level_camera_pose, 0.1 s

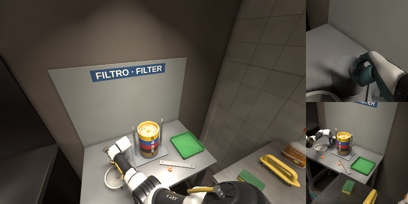R -241 747 522, -9 99 -4, -41 0 91, 26, tips 15 27 124, 23 69 125, 7 66 124, -10 43 56, -22 41 51. Base. Camera 790, 0 52 85, 100 0 0
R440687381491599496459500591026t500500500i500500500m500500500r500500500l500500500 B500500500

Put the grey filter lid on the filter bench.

R440688381490599496459500591011t502515496i498489497m500497499
